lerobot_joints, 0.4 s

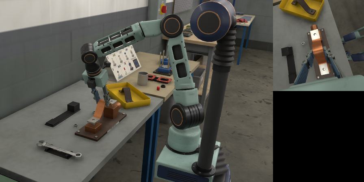R joints 38 18 56 108 -39 77 125, 443 -53 131, -3 -42 -91, -100 6 1, 38. Torso joints 252. Base. Camera -135 1114 704, 31 -88 -37, -93 -36 7
{"j1.pos": 38.4, "j2.pos": 17.9, "j3.pos": 55.8, "j4.pos": 107.5, "j5.pos": -39.0, "j6.pos": 76.6, "j7.pos": 124.8, "grip.pos": 28, "t1.pos": 252.2, "forward.pos": 0.0, "left.pos": 0.0, "turn_left.pos": 0.0}

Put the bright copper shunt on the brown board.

{"j1.pos": 37.1, "j2.pos": 19.2, "j3.pos": 54.7, "j4.pos": 109.4, "j5.pos": -40.6, "j6.pos": 74.5, "j7.pos": 127.0, "grip.pos": 21, "t1.pos": 252.3, "forward.pos": 0.2, "left.pos": 0.0, "turn_left.pos": 0.0}
